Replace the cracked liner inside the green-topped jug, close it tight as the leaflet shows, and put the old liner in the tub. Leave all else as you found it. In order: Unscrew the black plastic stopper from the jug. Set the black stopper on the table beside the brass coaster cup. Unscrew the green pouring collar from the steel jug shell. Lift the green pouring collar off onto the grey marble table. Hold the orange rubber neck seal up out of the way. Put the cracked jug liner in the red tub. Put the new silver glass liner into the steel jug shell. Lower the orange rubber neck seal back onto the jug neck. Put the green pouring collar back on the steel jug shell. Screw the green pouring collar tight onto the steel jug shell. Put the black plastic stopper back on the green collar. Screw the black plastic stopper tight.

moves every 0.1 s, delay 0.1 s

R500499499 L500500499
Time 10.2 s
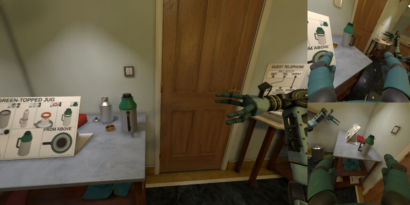C517 R571536350405520524516465592112t519434631i519566631m481566631r481434631e605584293 L392543302570517570571468437112t519566631i519434631m481434631r481566631e382590222 E476517

R500498499 L500499499
R500496499e500496500 L500496499e500496500
R500492499e500493500 L500492499e500492500
R500488498e500489500 L500488498e500488500
R500484498e500485500 L500484498e500485500
R500480499e500480500 L500480498e500480501
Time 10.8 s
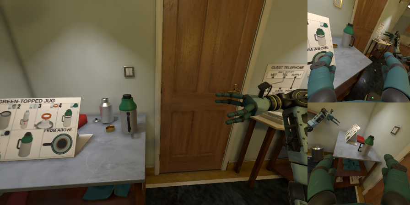C517 R572536350405520524516465592112t519434631i519566631m481566631r481434631e605584293 L392543302570517570571468437112t519566631i519434631m481434631r481566631e382590222 E476517

R500475499e500476500 L500476499e500476501
R500472499e501472500 L500472499e500473502
R500468498e501470500 L500468499e499471502
R500469499e501470500 L500469499e499471502
R500472499e500473500 L500472499e500473501
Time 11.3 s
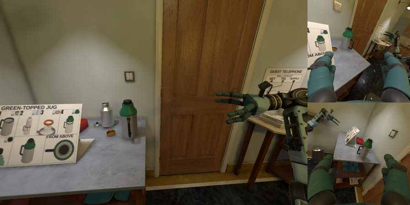C517 R572535350405520524516465592112t519434631i519566631m481566631r481434631e606583293 L392542302570517570571468437112t519566631i519434631m481434631r481566631e382590222 E476517

R500473499e500474500 L500474499e500474500
R500474499e500474500 L500474499e500474500
R500473498e500474500 L500473499e500474500
R500473498e500474500 L500473498e500474501
R500474498e500475500 L500475498e500475500
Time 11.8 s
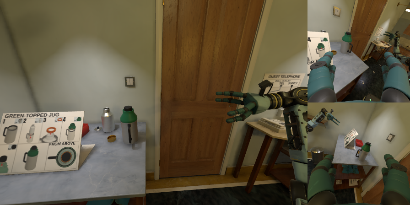C517 R572534350405520524516465592112t519434631i519566631m481566631r481434631e606583293 L392541302570517570571468437112t519566631i519434631m481434631r481566631e382589222 E476517

R499475499e500475500 L500476498e500476500
R499476499e500476500 L500476499e500476500
R500476499e500476500 L500476499e500476501
R500475498e500476500 L500476499e500476501
R500475498e500476500 L500475499e500476501
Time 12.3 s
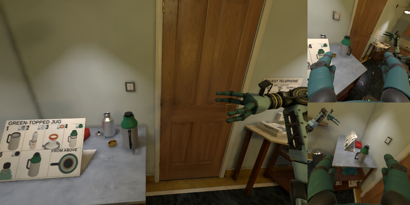C517 R571534350405520524516465592112t519434631i519566631m481566631r481434631e606583293 L392541302570517570571468437112t519566631i519434631m481434631r481566631e382589222 E476517

R500475498e500476500 L500475498e500476501
R500477499e499477500 L500477498e500477500
R500475499e500475500 L500475498e500475500
R500474499e500474500 L500475499e500475500
R500474499e500474500 L500474499e500474501
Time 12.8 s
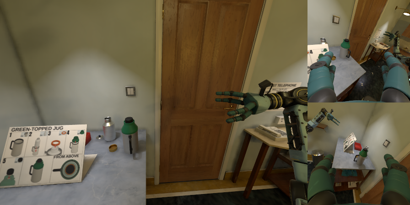C517 R572534350405520524516465592112t519434631i519566631m481566631r481434631e606583293 L392541302570517570571468437112t519566631i519434631m481434631r481566631e382589222 E476517

R500474498e500475500 L500475499e500475501
R500475498e500476500 L500475499e500475501
R500475498e500476500 L500475498e500476501
R500475499e500476500 L499475498e500476500
R500476499e500476500 L500476498e500476500
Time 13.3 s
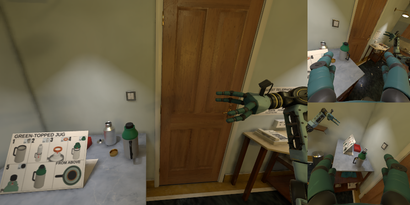C517 R572534350405520524516465592112t519434631i519566631m481566631r481434631e606582293 L392541302570517570571468437112t519566631i519434631m481434631r481566631e382589222 E476517

R500476499e500476500 L500477499e500476500
R500477498e499477500 L500477499e501477500
R500474498e500474500 L500474499e500474501
R500473498e500473500 L500473498e500474501
R500473498e500473500 L500473498e500474501
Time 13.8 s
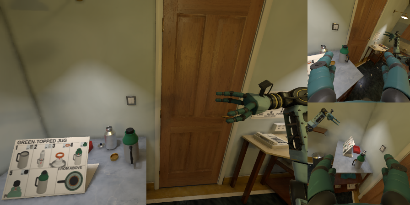C517 R572534350405520524516465592112t519434631i519566631m481566631r481434631e606583293 L392541302570517570571468437112t519566631i519434631m481434631r481566631e382589222 E476517

R499474498e500475500 L500475498e500475500
R499474499e500475500 L500475499e500475501
R500475499e500476500 L500476499e500476500
R500475499e500476500 L500476499e500476501
R500477498e500477500 L500476498e500477500
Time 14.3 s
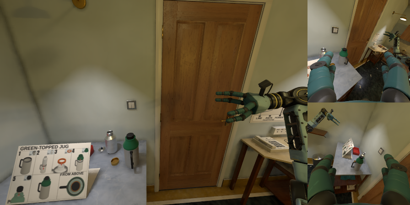C517 R571534350405520524516465592112t519434631i519566631m481566631r481434631e606583293 L392541302570517570571468437112t519566631i519434631m481434631r481566631e382589222 E476517

R500477498e500477500 L500476498e500477500
R500477498e500477500 L500476498e500477500
R500476498e500477500 L500477498e501477500
R500478498e499478500 L500479498e501478499
R500482499e498481500 L500483498e502480499
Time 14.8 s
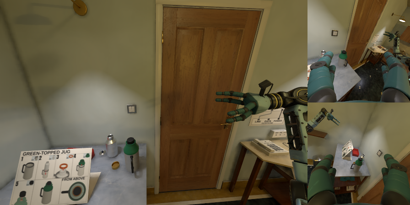C517 R572534350405520524516465592112t519434631i519566631m481566631r481434631e606583293 L392541302570517570571468437112t519566631i519434631m481434631r481566631e382589222 E476517

R500486499e498486500 L500487499e501485499
R500491499 L499491499e501490500
hold
R500497498 L500497498
L500498498
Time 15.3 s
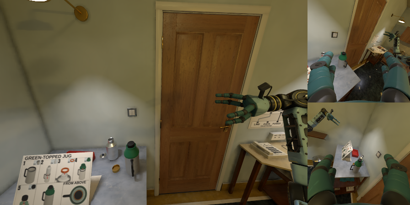C517 R572536350405520524516465592112t519434631i519566631m481566631r481434631e605585293 L392543302570517570571468437112t519566631i519434631m481434631r481566631e383591222 E476517

hold
hold
hold
B500500499
B503503493
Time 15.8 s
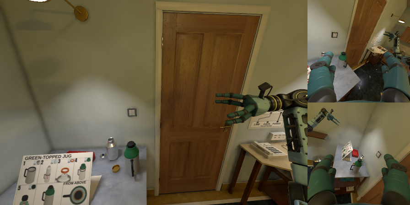C517 R572536350405520524516465592112t519434631i519566631m481566631r481434631e605584293 L392543302570517570571468437112t519566631i519434631m481434631r481566631e382591222 E476517

B509508482
R498499499 B516514468
B522519456
B527523445
B532526437
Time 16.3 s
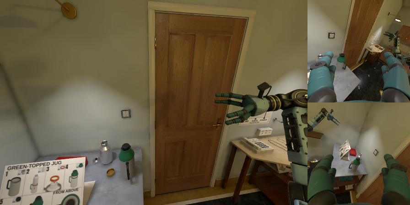C517 R571536350405520524516465592112t519434631i519566631m481566631r481434631e604584293 L391543303569517570571468437112t519566631i519434631m481434631r481566631e381591222 E476517

B536528430
B538530426
B538531424
B538530425
B536529428
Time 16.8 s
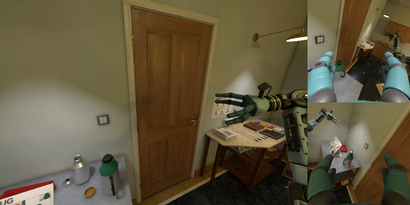C517 R571536350405520524516465592112t519434631i519566631m481566631r481434631e605584293 L391543303570517570571468437112t519566631i519434631m481434631r481566631e383590222 E476517

B533527434
B529524442
B524520451
B518515463
B512510476
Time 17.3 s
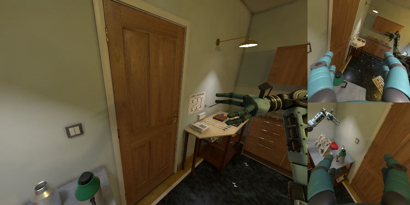C517 R572536350405520524516465592112t519434631i519566631m481566631r481434631e606584292 L392543302570517570571468437112t519566631i519434631m481434631r481566631e383590221 E476517

B505505490
hold
hold
hold
hold
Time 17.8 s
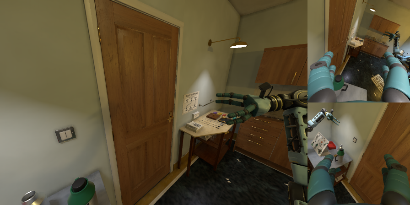C517 R572536350405520524516465592112t519434631i519566631m481566631r481434631e605585293 L392543302570517570571468437112t519566631i519434631m481434631r481566631e382591222 E476517

hold
hold
hold
hold
E506502
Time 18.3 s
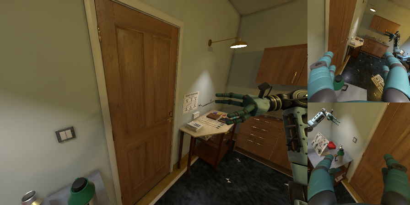C517 R572536350405520524516465592112t519434631i519566631m481566631r481434631e605584292 L392543302570517570571468437112t519566631i519434631m481434631r481566631e383590222 E476517

E525511
E556524
E589539
E619551
E638559
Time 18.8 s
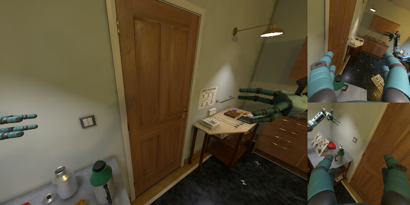C522 R593534335411520541533465588112t519434631i519566631m481566631r481434631e616583272 L408541321581517555558468425112t519566631i519434631m481434631r481566631e384589244 E486522

E646562
E640560
E622553
E593540
E558525
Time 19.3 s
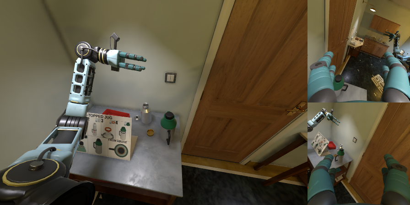C540 R641527246462520590583465543112t519434631i519566631m481566631r481434631e615576184 L495534361598517486492468406112t519566631i519434631m481434631r481566631e425582320 E528540

hold
hold
hold
hold
hold
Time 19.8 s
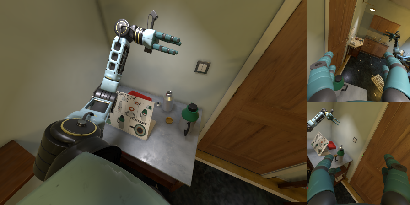C545 R642526218481520596590465525112t519434631i519566631m481566631r481434631e604574163 L521533360593517467474468409112t519566631i519434631m481434631r481566631e445580334 E540545

hold
R490511511498500500500t500504500i500496500m500496500r500504500 L503508499500498504500t500495500i500505500m500505500r500495500
R482524523496500501500t500512500i500488500m500488500r500512500 L508516499499496509500t500488500i500512500m500512500r500488500
R474535534495499501500 L511523499499494513500t500488500i500512500m500512500r500488500
R470540538494499502500t500511500i500489500m500489500r500511500 L512525500499493514500t500489500i500511500m500511500r500489500
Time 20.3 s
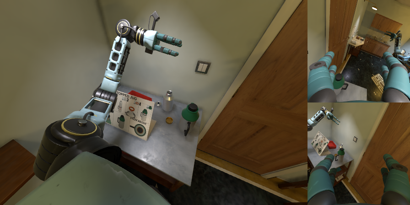C545 R639529221481522596590466526107t519439631i519562632m481562632r481438632e603577164 L523535360593521469477467409107t519561631i519438631m481438631r481562631e444580334 E540545

R468542540494499502500t500511499i500490499m500490499r500510499 L513526500499492514500t500489500i500511500m500511500r500489500
R468543540494499501500t500511500i500489500m500489500r500511500 L513526499499492515500t500489500i500511500m500511500r500489500
R468543540494498501500t500511500i500489500m500489500r500511500 L513526499499492515500t500489500i500511500m500511500r500489500
R468543540494498502500t500512500i500488500m500488500r500512500 L514526499499493515500t500490500i500511500m500511500r500489500
R468543541493498502500t500512500i500489500m500489500r500511500 L514527499499493515500t500496500i500504500m500504500r500496500
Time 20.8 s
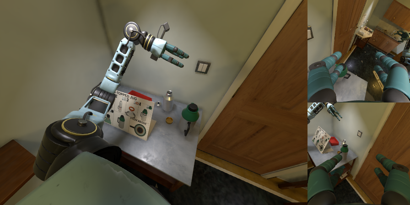C545 R627547238480530593591470529073t519456631i519546631m481546631r481454631e596592167 L529547360589540478495462408073t519543631i519455631m481455631r481545631e442579334 E540545

R468543541493499502500t500512500i500489500m500489500r500511500 L514527499499493515500t500496500i500504500m500504500r500496500
R468543541493499502500t500505500i500488500m500488500r500512500 L514526499499492515500i500503500m500503500r500497500
R468543540494499502500t500505500i500495500m500495500r500505500 L514526499499492515500t500490498i500516498m500516498r500484498
R468543540494499501500t500504500i500495500m500495500r500505500 L514526499499492515500t500496499i500505499m500505499r500495499
R468543540494499501500t500504499i500495499m500495499r500505499 L515527499499492515500t500489498i500518497m500518497r500482497
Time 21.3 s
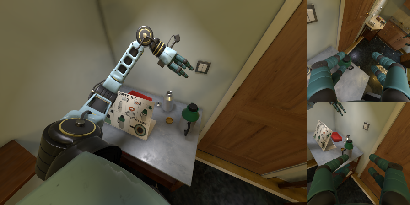C545 R614566257477538590591476533045t519470631i519531631m481531631r481469631e590600168 L536559360579559486514461409056t519536631i519463631m481463631r481537631e444576335 E540545

R468544541494499501500t500511497i500484496m500484496r500516496 L515527499499492515500t500505501i500495501m500495501r500505501
R469544541494499502500t500504499i500494499m500494499r500506499 L515527499499493515500t500505501i500494501m500494501r500506501
R469543540494499502500t500498501i500501501m500501501r500499501 L515526499499493515500
R469543540494499501500i500506502m500506502r500494502 L515526499499493515500
R468543540493499501500t500496501 L515526499499492515500
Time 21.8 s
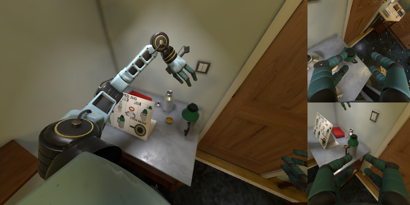C545 R600585275475546585591481537029t519477630i519522630m481522630r481478630e587603171 L542572361565576493532464412054t519535631i519466631m481466631r481534631e451575337 E540545

R468543540493500501500 L515527499500492515500
R468543540493500501500e497512529 L515527498500492515500
R469543540494500501500e493515533 L515527499499492515500
R468543540494499502500e490516536 L515526499499492515500
R468543541494499502500e489514537 L515527499499493515500
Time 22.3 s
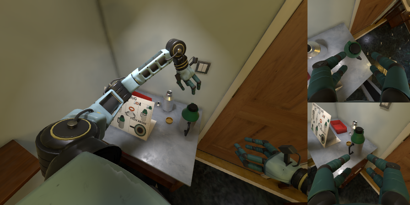C545 R587604293473553580591487539037t519473631i519526631m481526631r481474631e587608181 L549584361547589498549472418056t519536631i519464631m481464631r481536631e461573337 E540545

R468543541494499501500e487513538 L515526499500493515500
R469543541494500501500e485511539 L515527499500493515500
R469543540494500501500e484510540 L515527499499492514500
R469543540493500501500e482508541 L516527499499492514500
R468543540493499501500e481505542 L516527499499493514500
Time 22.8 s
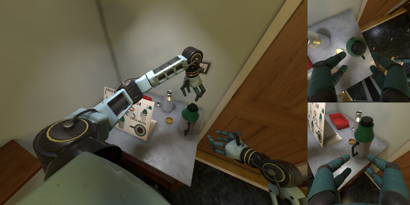C545 R574623311471560575591493541037t519473631i519526631m481526631r481474631e581613197 L555596361525597500563484424056t519536631i519464631m481464631r481536631e474571335 E540545

R469543540493499501500 L515526499500493515500
R470541538494500501500 L514526499500493514500
R474536534495500501500 L513523498500494513500
R482524522497500500500 L509515498500496508500
L504507498501498504500
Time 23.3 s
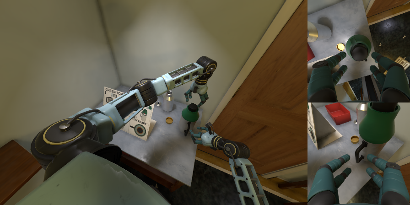C545 R561642328468566568591500542037t519473631i519526631m481526631r481474631e573614214 L561608361504600499573497432056t519536631i519464631m481464631r481536631e491567329 E540545

hold
hold
R499500499
hold
hold
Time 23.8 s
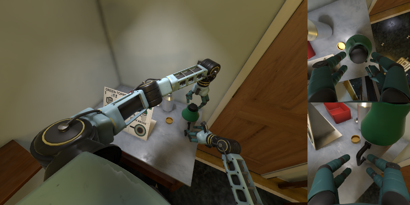C545 R559645331468567567590500543037t519473631i519526631m481526631r481474631e572614217 L563610361500600500574500433056t519536631i519464631m481464631r481536631e494566328 E540545

hold
hold
hold
hold
R499499498 L499499498
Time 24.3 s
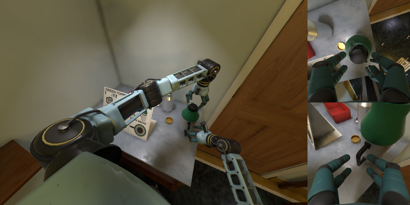C545 R559645331469567567591500543037t519473631i519526631m481526631r481474631e572614217 L563610361500600500574500433056t519536631i519464631m481464631r481536631e494566328 E540545

L498499497
hold
hold
hold
R498509501t500505500i500495500m500495500r500505500 L498506498
